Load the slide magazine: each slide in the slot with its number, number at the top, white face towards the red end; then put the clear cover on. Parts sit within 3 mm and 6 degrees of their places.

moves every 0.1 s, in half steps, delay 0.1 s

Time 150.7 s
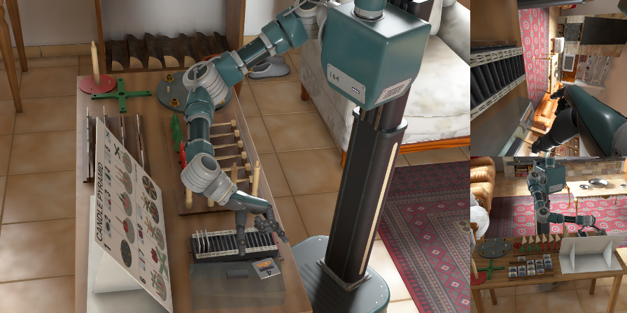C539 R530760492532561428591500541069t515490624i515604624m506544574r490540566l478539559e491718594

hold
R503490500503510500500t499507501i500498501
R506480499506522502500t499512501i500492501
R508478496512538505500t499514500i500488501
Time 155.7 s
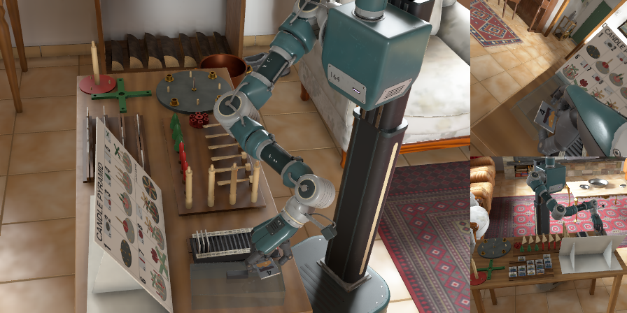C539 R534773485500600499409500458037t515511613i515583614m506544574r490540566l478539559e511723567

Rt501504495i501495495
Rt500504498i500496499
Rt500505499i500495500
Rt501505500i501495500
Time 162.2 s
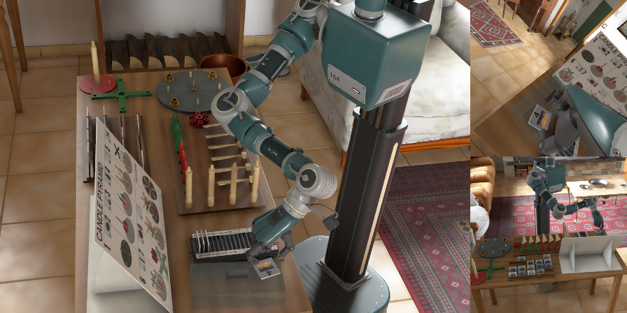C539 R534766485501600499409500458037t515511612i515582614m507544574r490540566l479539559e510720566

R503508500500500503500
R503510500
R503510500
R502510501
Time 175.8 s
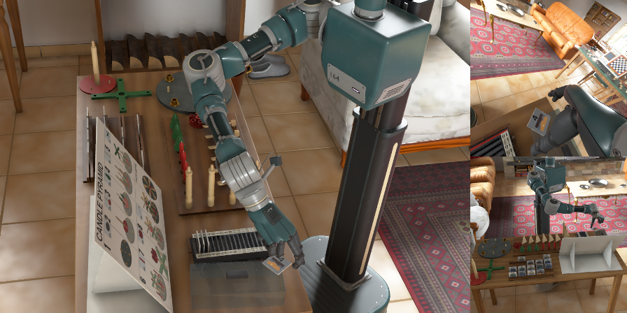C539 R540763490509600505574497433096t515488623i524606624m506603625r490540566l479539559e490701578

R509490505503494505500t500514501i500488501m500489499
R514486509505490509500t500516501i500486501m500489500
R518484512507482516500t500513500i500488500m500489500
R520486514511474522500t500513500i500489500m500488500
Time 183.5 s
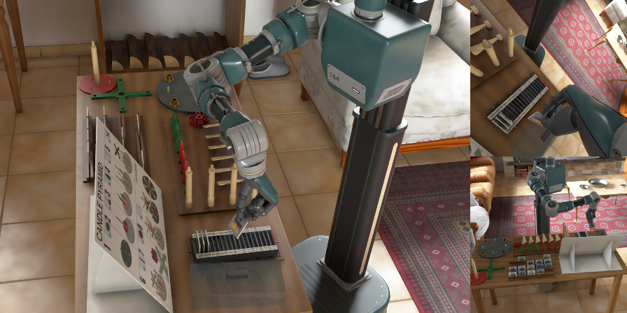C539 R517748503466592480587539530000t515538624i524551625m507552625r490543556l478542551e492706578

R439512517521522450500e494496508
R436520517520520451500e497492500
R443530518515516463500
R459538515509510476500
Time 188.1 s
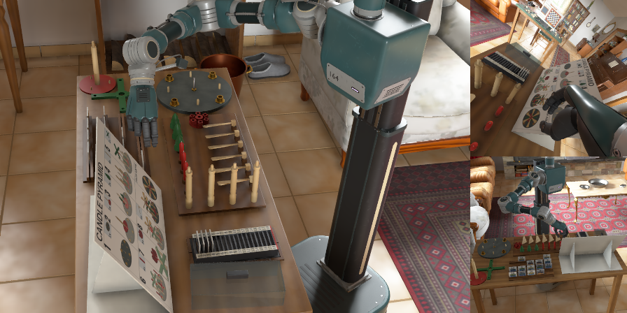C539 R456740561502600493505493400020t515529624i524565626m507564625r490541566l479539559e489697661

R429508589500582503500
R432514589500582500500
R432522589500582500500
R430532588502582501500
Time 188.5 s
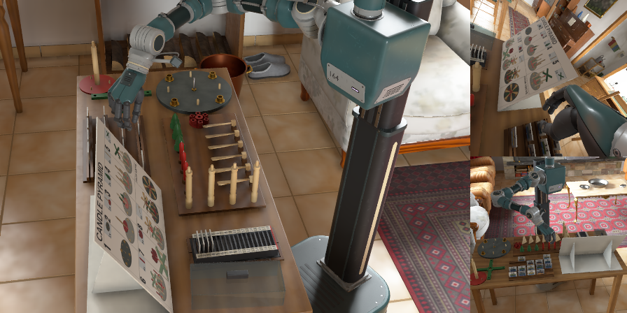C539 R440742580497600494449493414020t515529624i524565626m507564625r490541566l479539559e497689674

R431542586502582501500
R433560585502580501500
R437574580502574501500e490522484
R453580560502556501500e487528479
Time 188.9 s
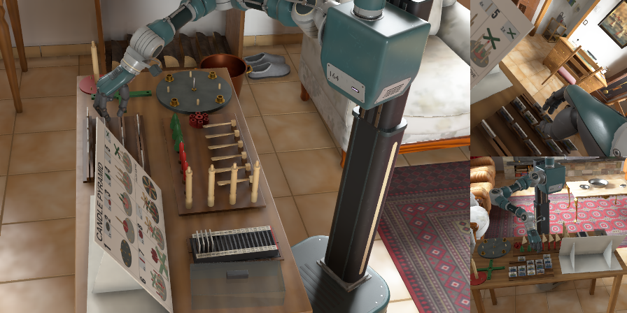C539 R425750598495600496410494456020t515529624i524565626m507564625r490541566l479539559e499689677

R472574537502534501500e490528481
R490560518503518500500
R498540506
R503520500
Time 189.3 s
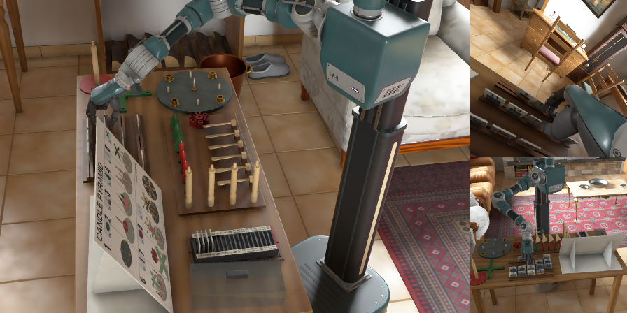C539 R418765607494600498402494483020t515529624i524565626m507564625r490541566l479539559e497694673

R503508500
hold
hold
hold
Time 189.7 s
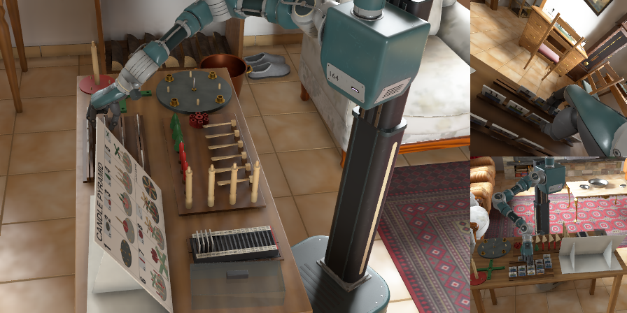C539 R418768607494600499401494484020t515529624i524565626m507564625r490541566l479539559e497695672

R501510498t500505500i500493500m500495500
R500520500
R500526500t500505500i500493499m500495500
R503522500502502501500t500505500i500493499m500495500
R504514498t500505500i500494500m500495500
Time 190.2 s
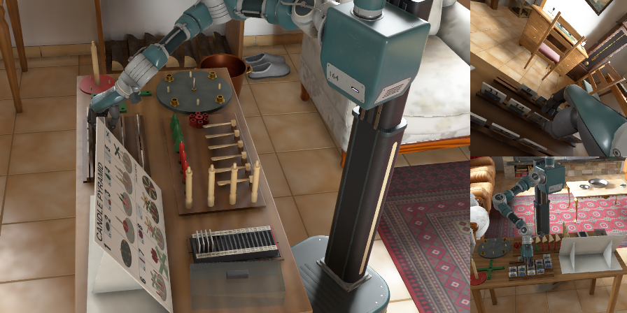C539 R417772608494600499401494484010t515534624i524558626m507559625r490541566l479539559e497697671

R503506500t500505500i500495500m500495500
Rt500505500i500496500m500495500
Rt500503499i499498499m499499499
R503494500t501507497i498496498m499498498r500500498l500500498
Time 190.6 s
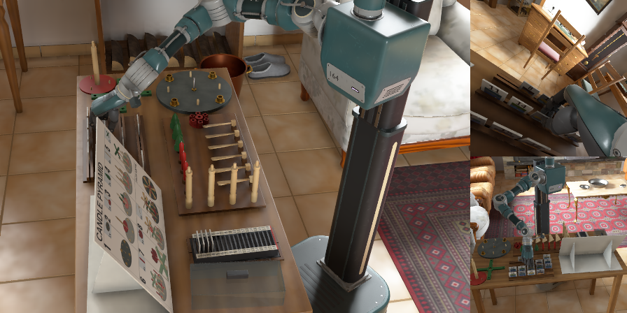C539 R417774607494600499401494485000t515538625i525553626m507554626r490541566l479539559e496698671

R503484500t501509496i498496498m499497498r500500497
R501462498l501500497
R505440497500498500500i499495498r500500497
R516420484500486500500m500496498r500500497l501501498
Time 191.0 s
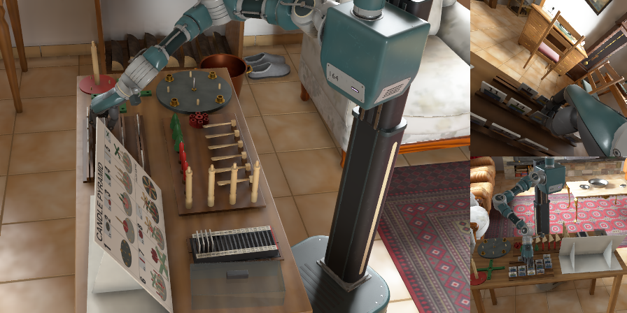C539 R417771607494600499401494485000t515539624i523552626m506554625r490540563l479539557e497697672

R530410467498472499500r500500497l500500498
R549416444498452499500
R565430427500434500500r500500497l500500498
R573442418500424500500
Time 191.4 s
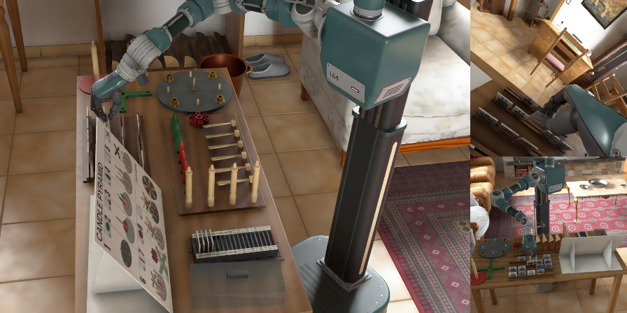C539 R422754601494600498406494466000t515539624i524552625m506554625r490540560l479539555e498690676

R574450413500422500500r500501497l500501498
R574456413500422500500
R574460413500422497500
R574462413500422497500m500497499r499501499l500501499
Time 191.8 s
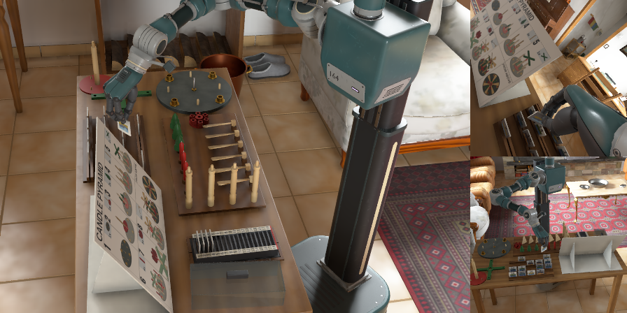C539 R437743584495600496438494422000t515539624i524552625m506554625r491541557l479540552e498688675

R574466413498422499500e465518451
R575470412498422499500
R575472412500422497500
R575476412501422498500
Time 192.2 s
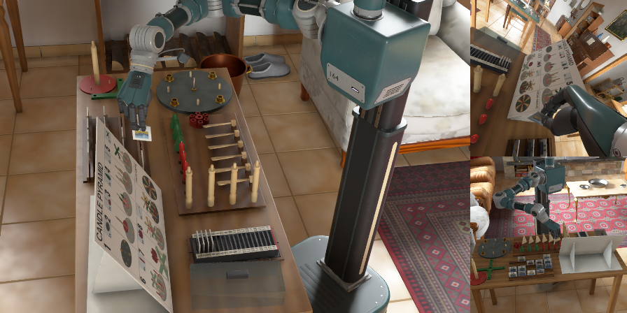C539 R452736567498600494488494401000t515539624i524552625m506554625r490542556l478541551e492692666

R574480413500422500500
R576484415500422500500
R576488415500424500500e466518387
R576492415501424498500e473512376
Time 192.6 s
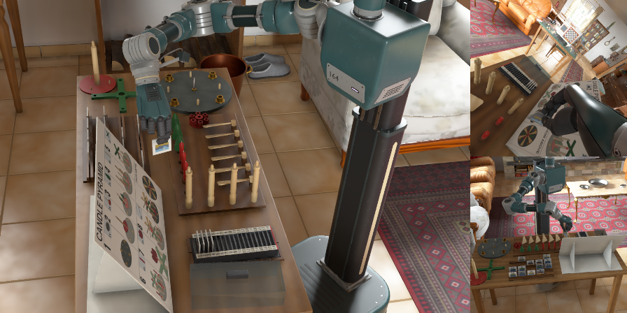C539 R468732549502600494543494410000t515539624i524552625m506554625r490542556l478541551e483698647

R573498415501424498500e480508370
R574506413500424500500
R574516416500424500500
R576530417500424500500
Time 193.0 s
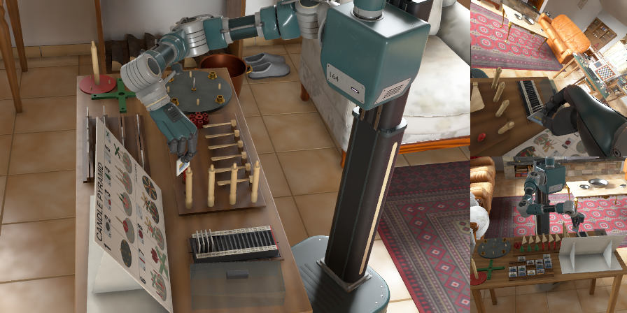C539 R483731532505600496584494446000t515539624i524552625m506554625r490542556l478541551e479700620

R573546418500424500500
R567570425500432500500
R555588439500444500500e548516389
R536590462500462500500e540516427
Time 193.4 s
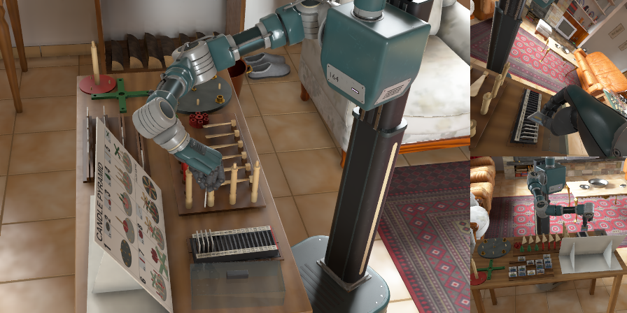C539 R497741515507600499600493497000t515539624i524552625m506554625r490542556l478541551e485703591

R521578481499480502500
R508558494499492502500
R504536498
R504518498
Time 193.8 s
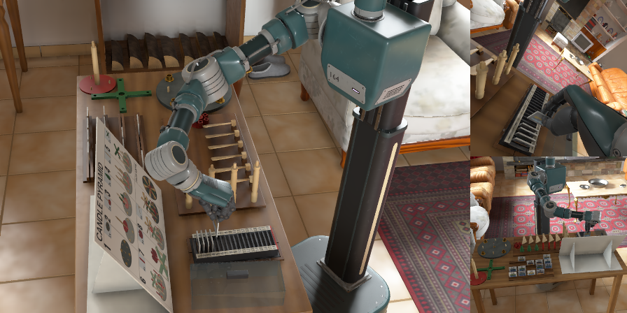C539 R502757509507600500599493516000t515539624i524552625m506554625r490542556l478541551e491707580

hold
hold
Rt500508498i499496499m499496498r500501499
R502498501
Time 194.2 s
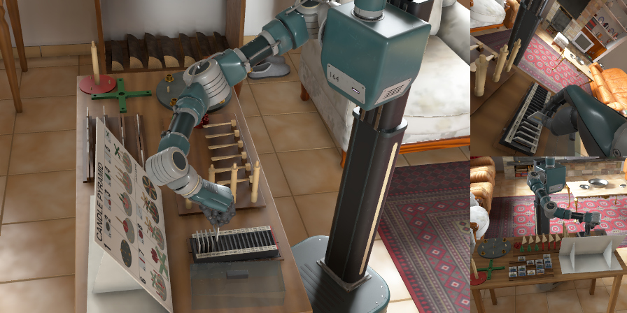C539 R502760509507600500599493516000t515539624i524552625m506554625r490542556l478541551e492708580

hold
hold
hold
R502514501500502497500
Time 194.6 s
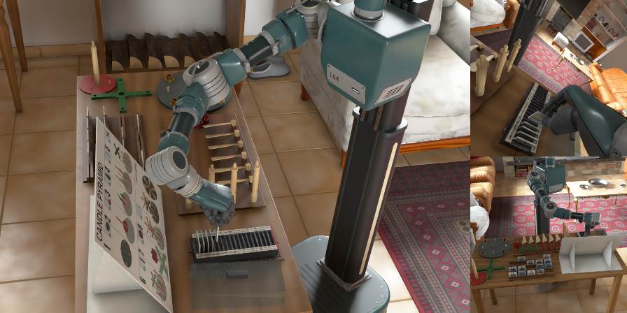C539 R502760509507600500599493516000t514539624i524552626m506554625r490543556l478541551e492708580

R502528501499504494500
R503534503499504494500
R504532501
R503528500
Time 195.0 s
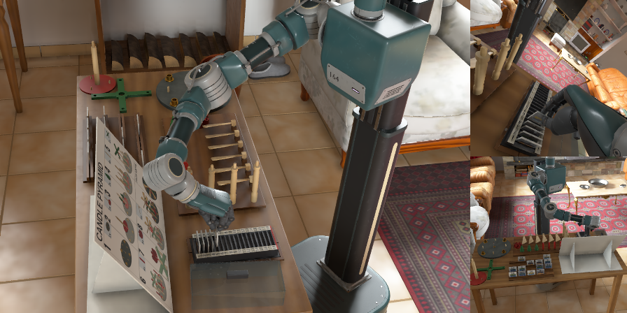C539 R502765509510599499599490513000t514539624i524552626m506554625r490543556l478541551e493710580

R503524500
R504520501
R504516501
hold
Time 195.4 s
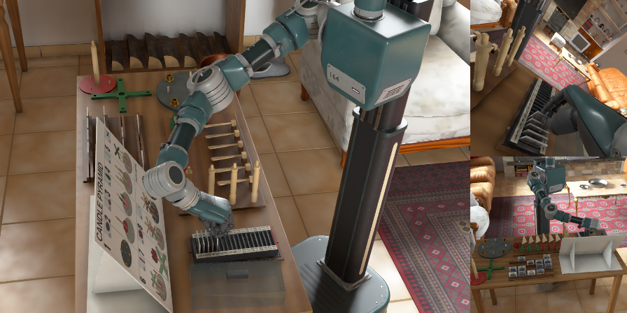C539 R502770509510599499599490513000t514539624i524552626m506554625r490543556l478541551e494713579

hold
hold
R500500500t500504499i500497499m500498499
Rt500501500i500499500m500499500
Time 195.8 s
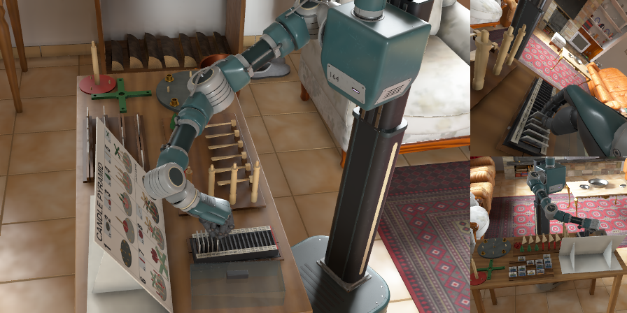C539 R503771509510599499599490513000t514539624i524552626m506554625r490543556l478541551e495713579

R503500500t500499500i500501500m500501500
Rt500498500i500502500m500502500
Rt500497500i500503500m500502500
R502494501t500496500i500503500m500503500
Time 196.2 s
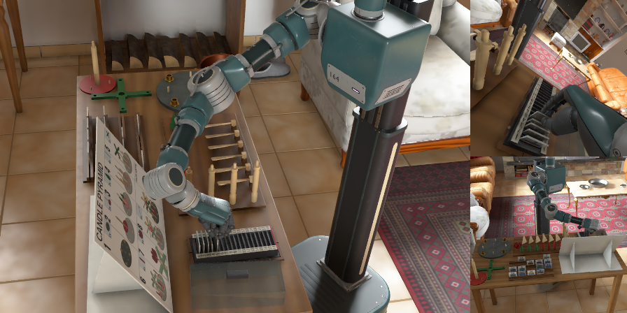C539 R502771509510599499599490513002t514538624i524554626m506556625r490543556l478541551e495713579

R502480501t500490500i499511500m500508500r500500503l500499502
R500462503500502500500t500488500r500499503l501498505
R497436510500508500500t500494500i500507500r500498507
R487418523500518500500t501499500r500499504l500499503e463474545
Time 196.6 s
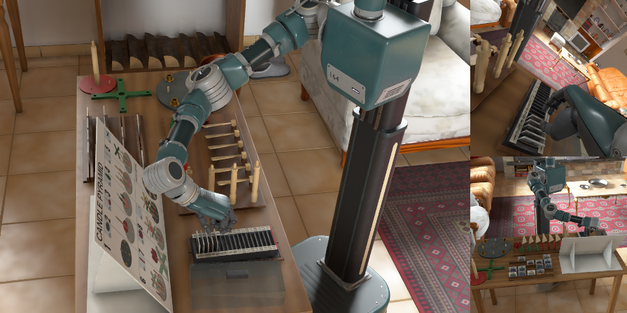C539 R502766510510599499599490512021t514528624i523564626m506563625r490542559l479540555e493712580

R466408547500536500500t501502500r500500504l500500502e450472586
R448410569500554500500r500500502l500500502
R435424589500570500500t500501500i500500499r500500502
R428446599500578500500r500500502l500500502
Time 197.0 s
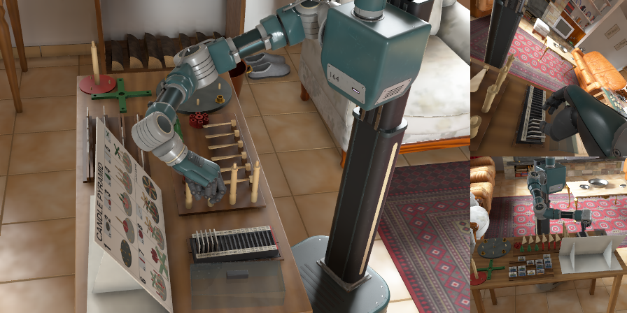C539 R493747520509600496598491483021t515529624i524565626m506564626r490541564l478539558e484707597

R426466602500580500500
R424478601500580500500l501500501e504482659
R424488601502580501500r500499501e516474650
R423496603503582500500e529472644
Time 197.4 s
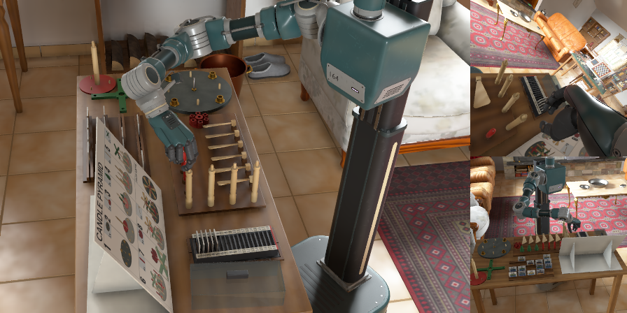C539 R477741542505600492572491432020t515529624i524565625m506564626r490541565l479539559e481705631

R426504602500582500500e540472631
R425508604500580500500e544462619
R423512602502580501500
R424516601502580501500
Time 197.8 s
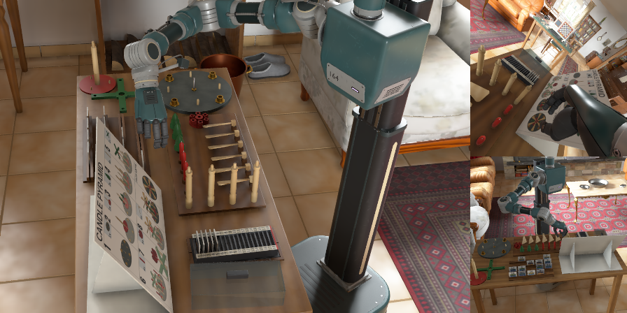C539 R460742563501600492522492403020t515529624i524565625m506564626r490540566l479539559e489698659

R426520599502580501500
R426522602500580500500
R426528602500580500500
R423532602502582501500
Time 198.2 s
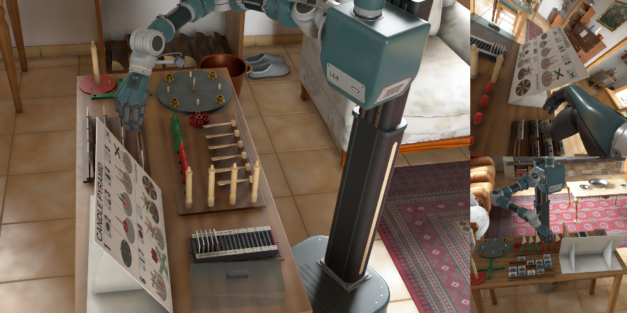C539 R444746584497600493465492407020t515529624i524565625m506564626r490540566l479539559e498689675

R424536601502582501500
R424542601502580501500
R424548601500580500500
R428554596500578500500
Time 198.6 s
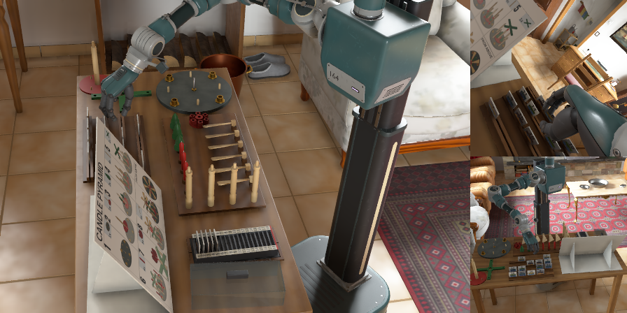C539 R427755605495600496419493441020t515529624i524565625m506564626r490540566l479539559e503684681

R441554578502566501500
R454550558502550501500
R474540535502532501500
R488530518502516501500
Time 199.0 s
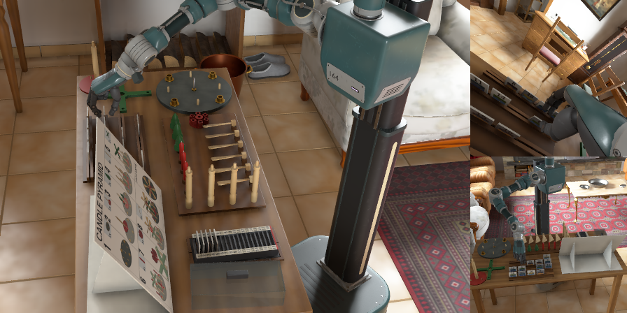C539 R415765621494600498402494480020t515529624i524565625m506564626r490540566l479539559e501689679

R498518506503506500500
hold
hold
hold
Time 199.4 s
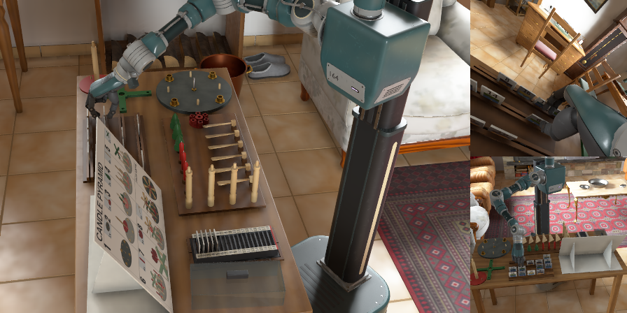C539 R414769622494600499401494485020t515529624i524565625m506564626r490540566l479539559e500691677

hold
hold
hold
R504498498
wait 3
R504508498t500504500i500496500m500495500
R504518498
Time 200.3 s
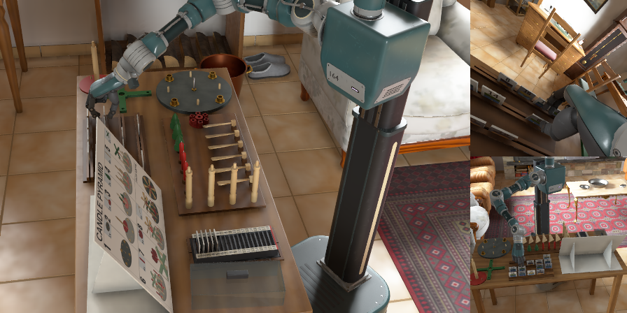C539 R414769622494600499401494484020t515529624i524565625m506564626r490540566l479539559e500691677

R504524498t500504500i500496500m500495500
R503520500t500504500i500496500m500494499
R503514500t500504500i500496500
R503506500t500504500i500496500m500495500
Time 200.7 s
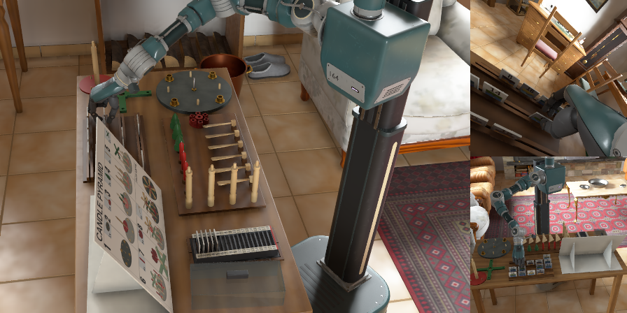C539 R414773622494600499401494484010t515534624i524560625m506558625r490540566l479539559e500693676

R504502498t500504500i500496500m501496500
Rt500504500i500496500m500496500
R504492498t500499500i500495500m500501500
R503482500t500501499m500499499
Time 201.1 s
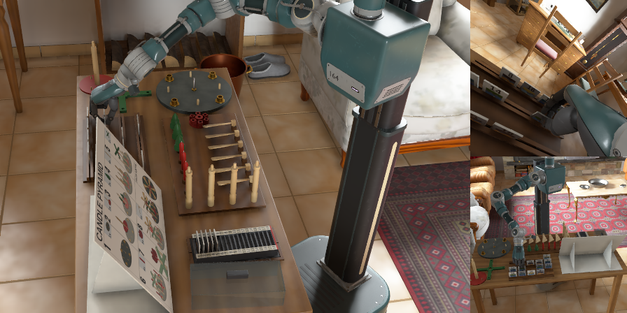C539 R414774622494600499401494484002t515537625i524555625m507553626r490540566l479539559e500694676

R503462500t500506498i499499499m500496498r500500499
R504440498499498502500t501511497i499499499m500494498r500500497l500500497
R516418484500488500500
R531410466500474500500i499497498m499496498r500500497
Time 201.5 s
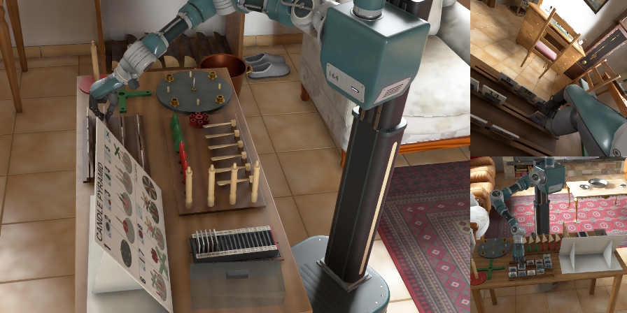C539 R414767621494600499401494484000t515538624i524554625m507552625r490540565l479539559e501691678

R550418440500454500500t500507498i499496498r500500497l501501498
R565430419500436500500l501501498
R575442406501426498500r500500497l501501498
R579448402501422498500l500500498
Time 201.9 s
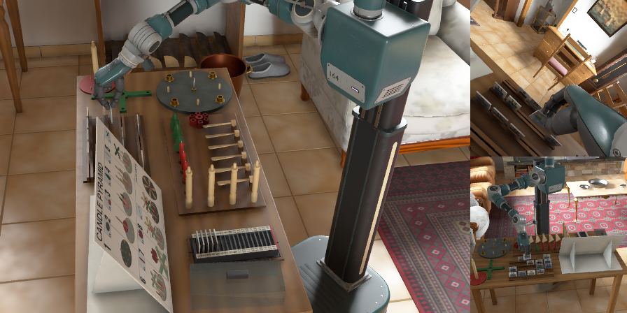C539 R423751610494600498411494455000t515539624i523554625m506552625r490540561l479540555e503683682

R580454400498420499500r500501497l500500498
R580458400498420499500
R580462400498422499500r500501498l500501498e471522469
R581466398500422497500e462526455
